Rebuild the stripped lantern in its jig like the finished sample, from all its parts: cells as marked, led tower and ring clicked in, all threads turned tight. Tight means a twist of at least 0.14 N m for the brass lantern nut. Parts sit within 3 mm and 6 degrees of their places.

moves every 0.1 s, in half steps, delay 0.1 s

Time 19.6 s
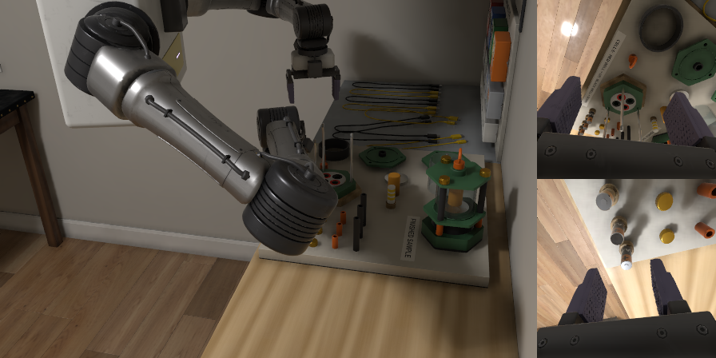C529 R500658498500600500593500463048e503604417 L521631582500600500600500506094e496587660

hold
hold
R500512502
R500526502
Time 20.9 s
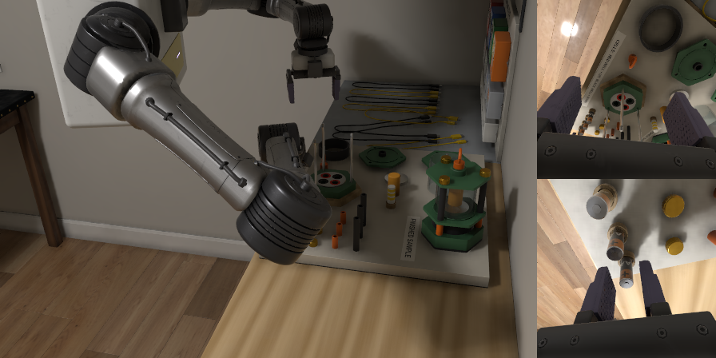C529 R500665498500600500593500464031e501608417 L522631582500600500600500506094e496587660

hold
hold
hold
hold
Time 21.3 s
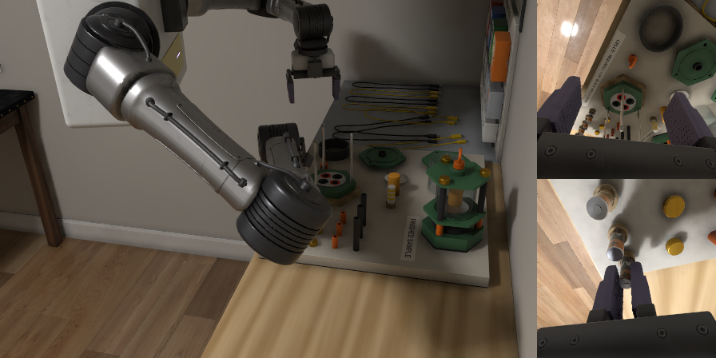C529 R500665498500600500593500464013e501608417 L522631582500600500600500506094e496587660

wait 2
R500476500 L511488491487496513460
R502450502502502500500 L520476476473492528460
R513422509514510499500e508462483 L531472455456488544460
R522408518530518501500e497456468 L534474435442486557500
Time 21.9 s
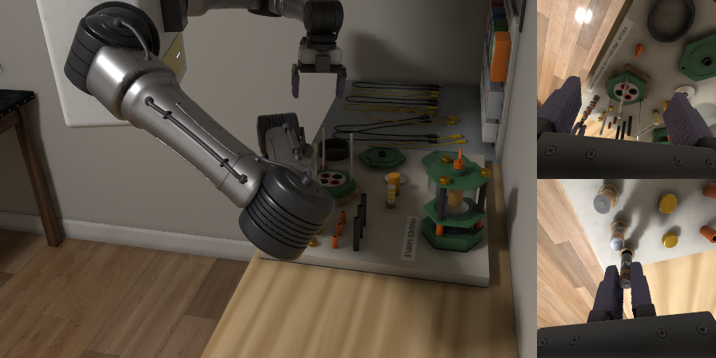C529 R500658499500600501593501462013e502606417 L524628579487598487598515509094e497586660

R530406527550530503500 L537476425436482562460
R537416536568542505500 L536476421434482564460
R541426538578546504500 L534478419433482566460
R543432538580548502500 L534478417433482566466
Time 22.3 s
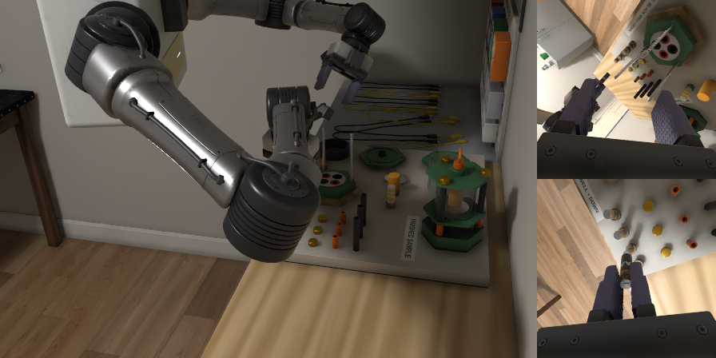C529 R507639505503592539581521445013e497599407 L532623563452566443580560502060e501594653

R546438539580548502500 L533476413436482564500
R546442539580548504500 L526478414440484560500
R548444539580548504500 L515484427453488546500
R550448541580548502500 L503490444471492529500
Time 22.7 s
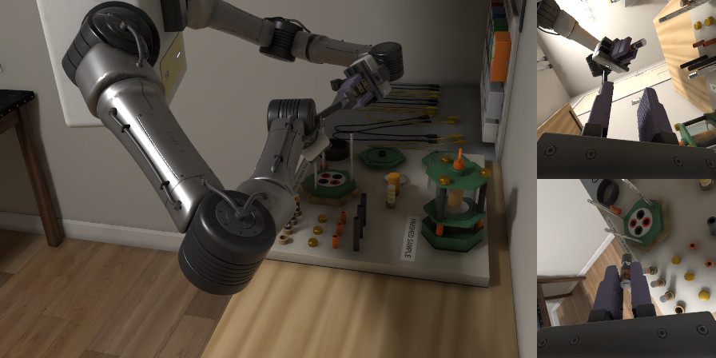C529 R517626513523557579559556442013e483604399 L539618545443509419547585476030e504611639

R554452547578548502500 L497494472487496513500
R556458548574544503500 L497498492496498504500
R550476543556534503500
R537494534532522501500
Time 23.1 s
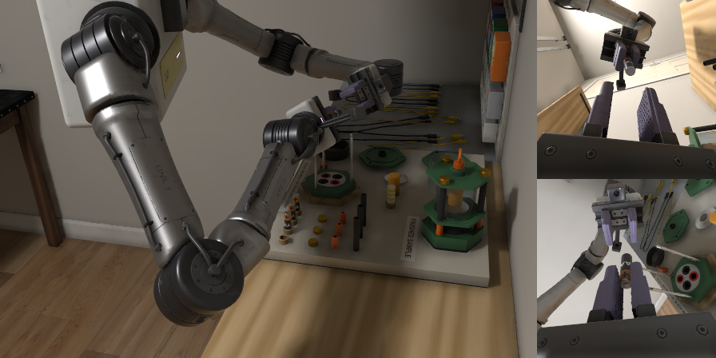C529 R528616522549512586542583464013e470628409 L539617540445496417540587470030e504618633

R520502518514512499500
R507502507
hold
hold
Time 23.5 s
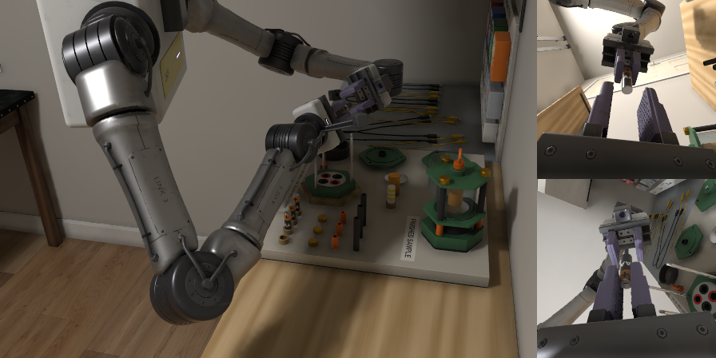C529 R531616526555504583540586469013e465640421 L538617540445496417540587470030e504618633

hold
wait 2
L491500485500502500500
L483500468500504500500
L478500462
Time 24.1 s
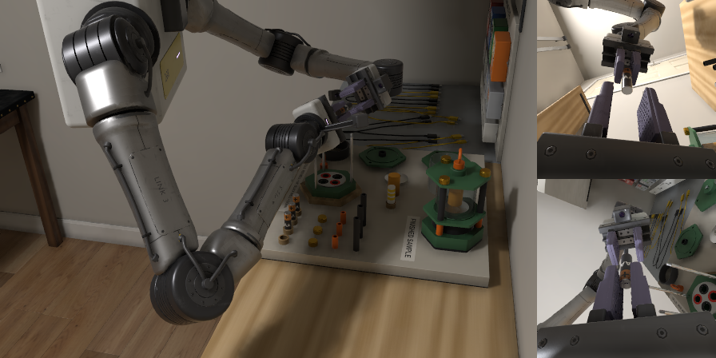C529 R531616526555504583540586469013e465640421 L538617539444496417540587470030e504618633

L479500466
L488500483
L497500494
hold
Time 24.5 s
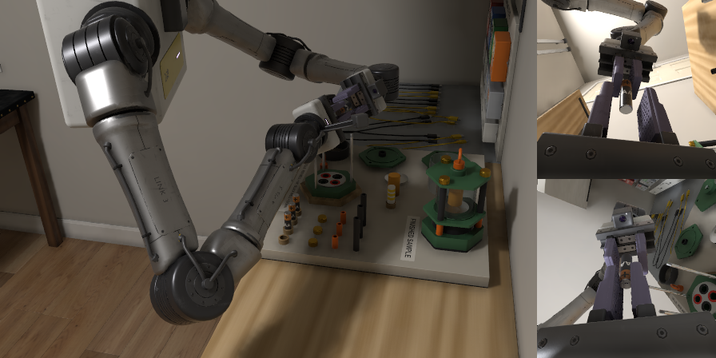C529 R531616526555504583540586469013e465640421 L534617532443496418539587469030e504620630

L500500500500500500470
hold
hold
hold
hold
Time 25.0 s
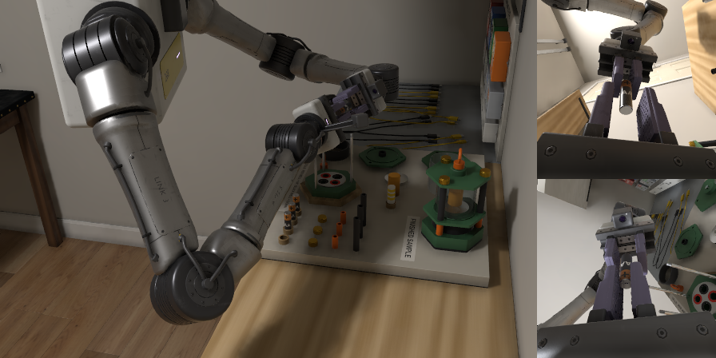C529 R531616526555504583540586469013e465640421 L534617532443496418539587469024e504620630

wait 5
R500500500500500500517
hold
hold
hold
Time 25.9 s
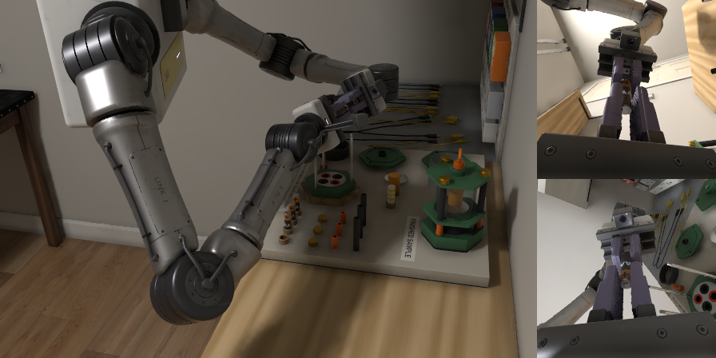C529 R531616526555504583540587470013e465640421 L534617532443496418539586469013e504620630

hold
hold
hold
hold
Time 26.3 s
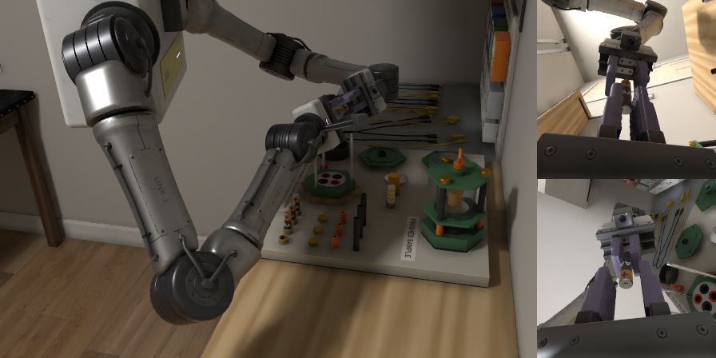C529 R531616526555504583540586470030e465640421 L534617532443496418539587469013e504620630

R493500489
R483500472
R468504455494496499500 L501502506507502495500
R455512445482488500500 L504504517518504484500
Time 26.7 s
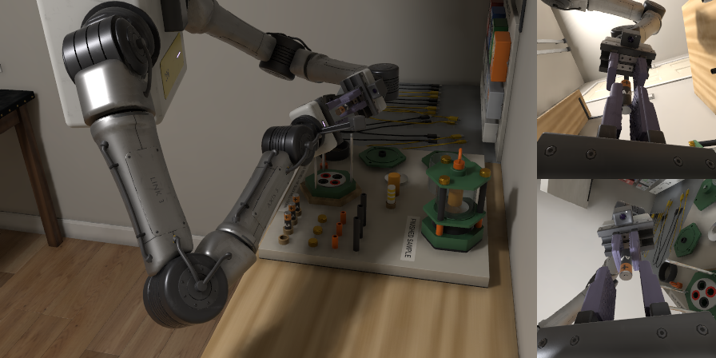C529 R529616522555504583540586469030e463639418 L534617532443497418540587469013e504620630

R449526451462478500500e516400401 L503504526533506469500
R448544461438464500500e549380412 L501506532551508455500
R451558471424456501500e572384443 L497508534560512445500
R454564477418452500500 L495508534564512442500
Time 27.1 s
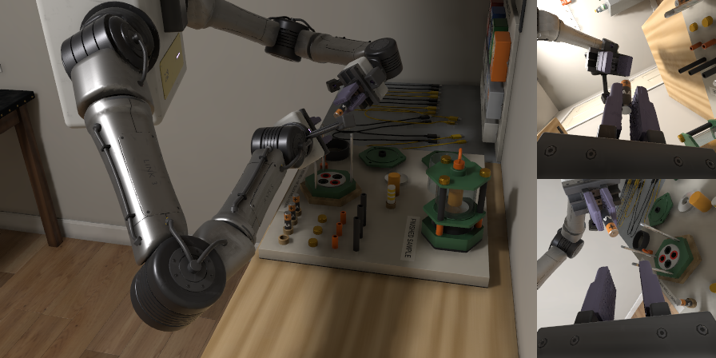C529 R518623513539533586548573451030e466620400 L534618538443534425560579491013e508610635

R456566482418452500500 L493508533564512440500
R457566484418452500500 L493506533564512440500
R461566486416452500500 L495506532564512442500
R465566485416450500500 L495506530564512442500
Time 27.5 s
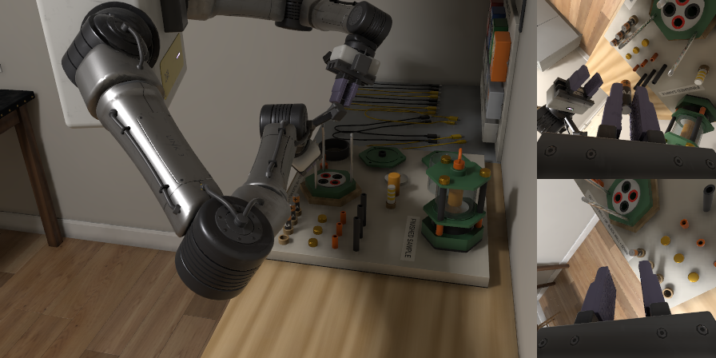C529 R509637509513578561567538437030e482607400 L533620545465584458589544514013e515592639

R467568485417452502500 L497510528557510447500
R469574487418454500500e593502601 L498516524549508454500
R477570492436464500500 L496532516533506469500
R490560495464480499500 L499556506
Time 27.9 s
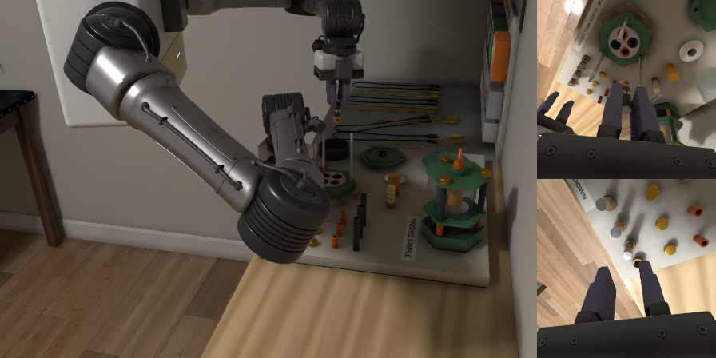C529 R502651506500599510587505451030e501607417 L532623550497600496599503517013e521580634

R496542496486492501500 L498576500504500498500
R498520498 L498584498e494536497
L500586500
L502586500
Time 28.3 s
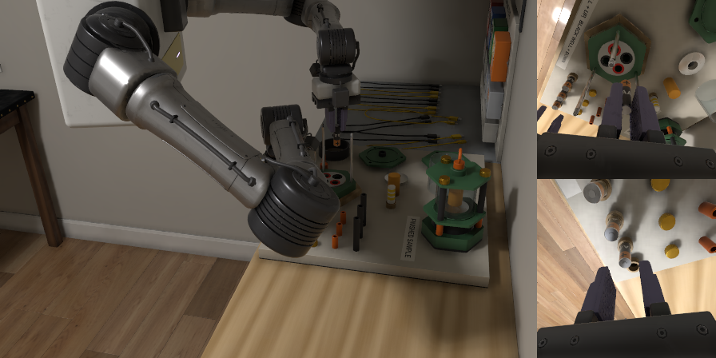C529 R502659505500600500590500455030e504609423 L532639550500600500599500516013e521586631

L498576500
L498560500
L500538500
hold
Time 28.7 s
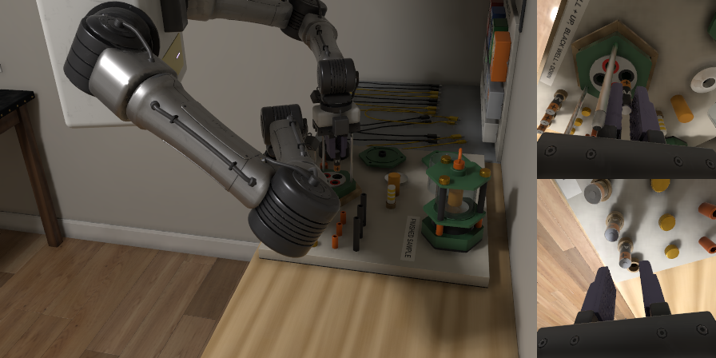C529 R502659505500600500590500455030e504609423 L532654551500600500599500516013e519594630

hold
hold
L500500500
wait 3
R500514500 L500506502498500500500
R500526500 L500514502
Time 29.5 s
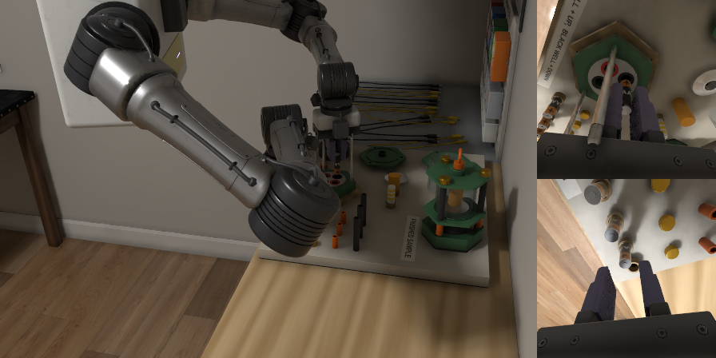C529 R502659505500600500590500455030e504609424 L532655551500600500599500516013e519595630

R498532500 L500516502
R500528500500500500470 L500512500
R500516500 L500506500
L498504500
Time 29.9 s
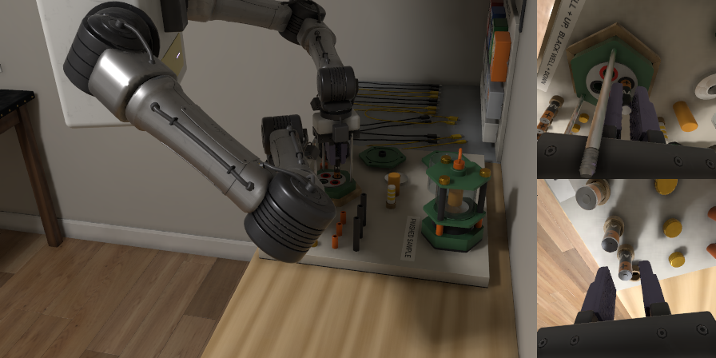C529 R502665505500600500590500455030e503612424 L532657551500600499599500516013e518597631

L498504498
L500504498
hold
L502504500
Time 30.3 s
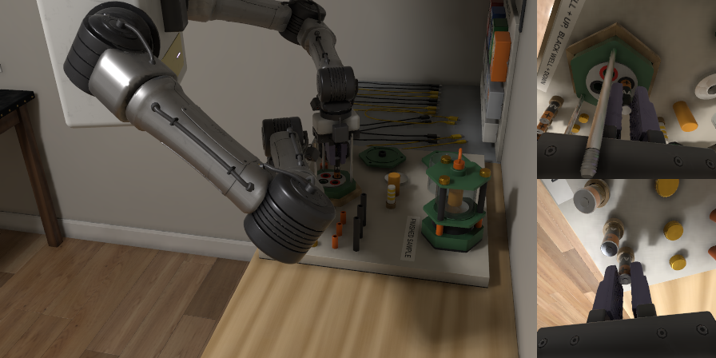C529 R502665505500600500590500455013e502612424 L532657551500600499599500516013e518597630

hold
L502504502
L500504502
L498506502
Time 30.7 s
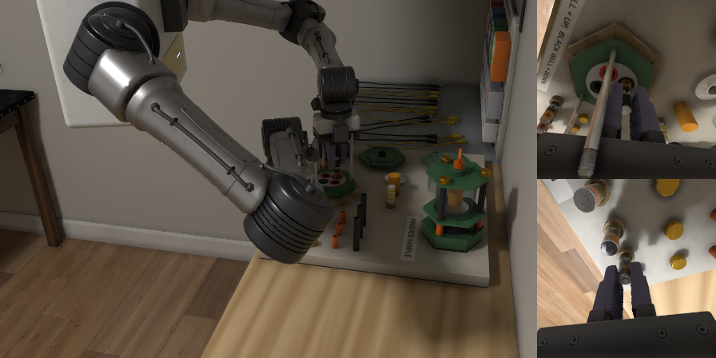C529 R501665505500600500590500455013e502612424 L532657551500600499599500516013e518597631

L498518502
L498534502
L498540500
L496542500
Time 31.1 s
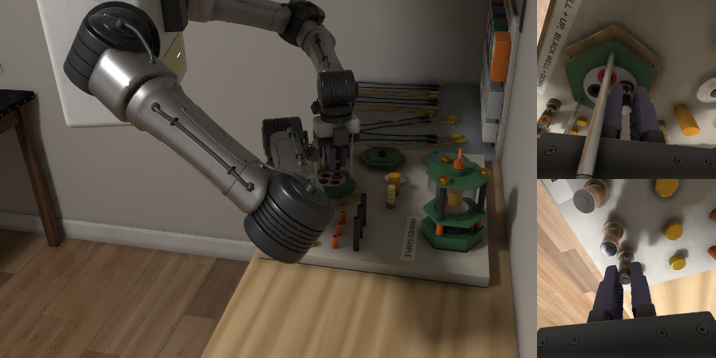C529 R502665505500600500590500455013e503612424 L532660551500600499599500516013e517598631

L496538502
L496532502
L496524502
hold
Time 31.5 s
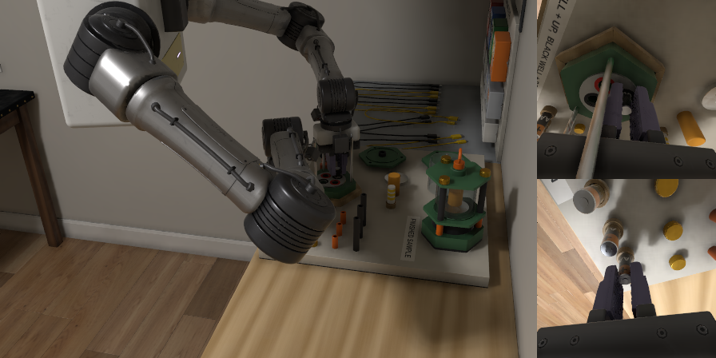C529 R502665505500600500590500455013e502612424 L532664551501600498599500516013e517600630

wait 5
L498510502
R498500498 L500502500502500500510
L500500500502500500504
R498496500 L500496500
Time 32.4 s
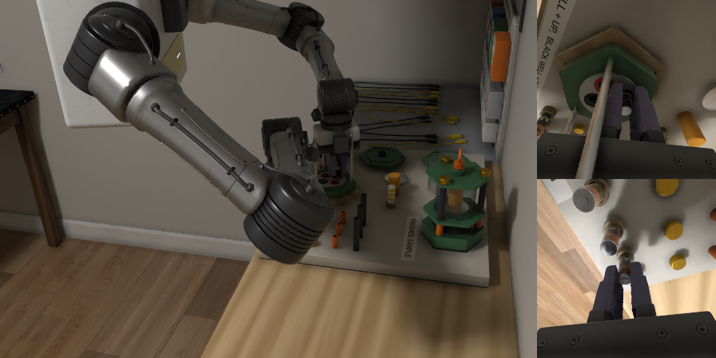C529 R501665505500600500590500455013e502612424 L532664551501600499599500516013e517600630

R500476500 L500474500
R500454500 L500448500
R505430507500502500500 L502418502e513454509
R514416519500504500500 L500398500e515444511
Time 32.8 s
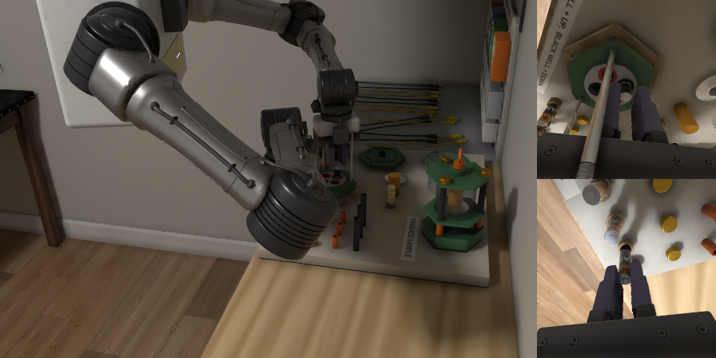C529 R501658505500600500589500455013e504610423 L532656551501600499599500516017e518598630

R532418539500508500500 L502388502e515438508
R545428557500512500500 L499392510
R552440569500516500500 L494410538500504500500
R553448573500518500500 L487436567500506502500
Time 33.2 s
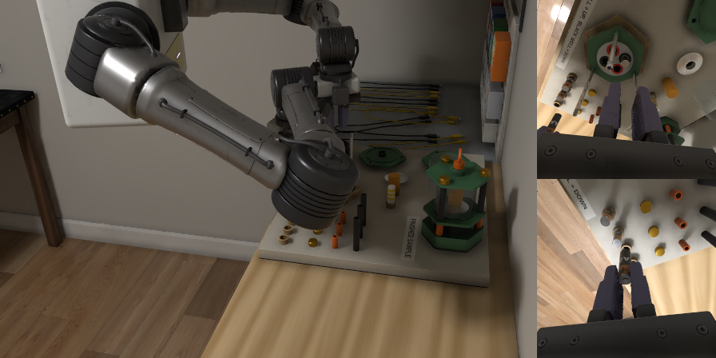C529 R509642514500600500586500449013e512604431 L532633552501600499599499516017e520585633

R557456578500518500500 L483468593502508502500
R561466580500518500500 L480496607502508500500
R562480582500518500500 L479520609500510500500
R559498578500516498500 L480534603500508502500
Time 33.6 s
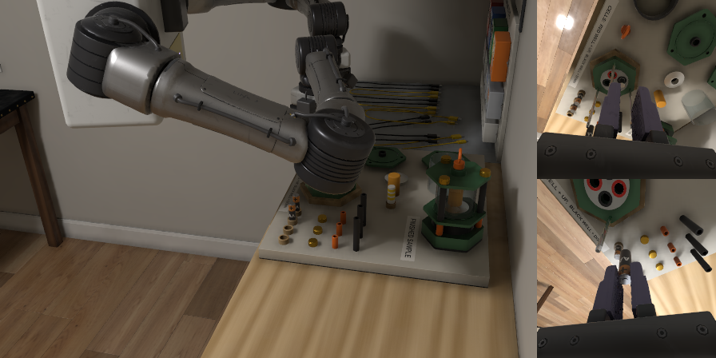C529 R521633531499600500578501438013e520599448 L528628572501600499599499510017e510579649

R541532556500512498500 L485538575500506500500
R523562528e495522526 L490534545502504500500
R509582509e487532505 L496522520
R504584500e484536498
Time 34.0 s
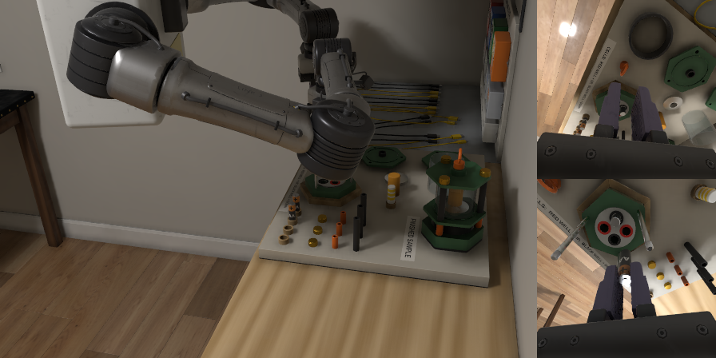C529 R529641541500600500574500433013e522601460 L525635586500600500600500506017e496580662

R500572500
R498552498
R498528498
hold
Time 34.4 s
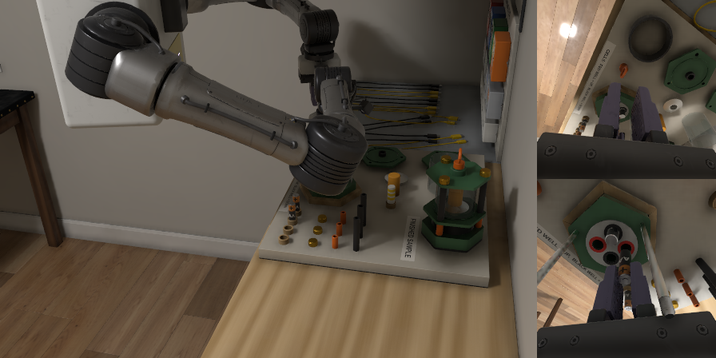C529 R529654541500600500574500433013e519607460 L526636587500600500600500506017e496580662

hold
R500500500
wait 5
R502500502
hold
hold
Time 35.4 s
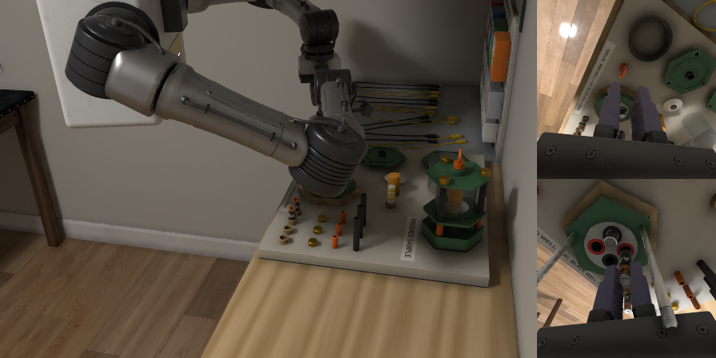C529 R529655541500600500574500433013e519608460 L526635587500600500600500506017e496580662

hold
R500506498500502500500
R498512498
R498512498
R500508500
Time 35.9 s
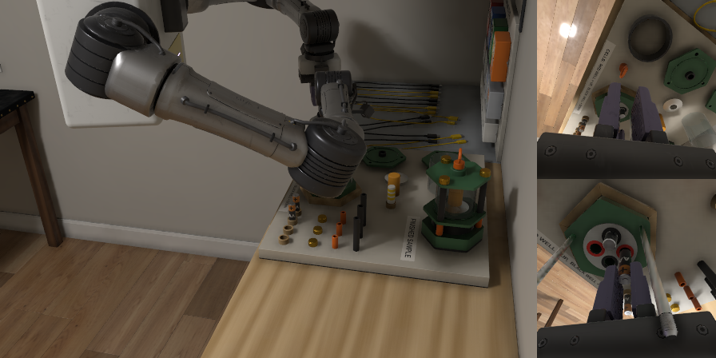C529 R529656541500600500573500432013e519608460 L526635587500600500600500506017e496580662

R502506498
hold
R502504500
hold
R500504502
